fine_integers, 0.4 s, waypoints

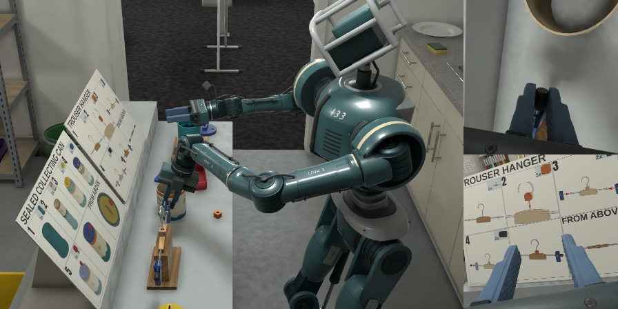R 497 -395 254, 99 -8 -7, -9 -100 -5, 47. L 555 -106 111, 33 -9 -94, -91 24 -34, 14. Base. Camera 744 1344 1104, -22 -84 -49, -97 25 1
49742,-39530,25393,22733,-1454,21272,4749,55455,-10645,11120,-17685,23004,-4039,1351,0,0,0

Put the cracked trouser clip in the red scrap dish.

50166,-34914,25577,22795,-1384,21302,4749,54246,-12070,12032,-17685,22996,-4053,0,-21,2,-2
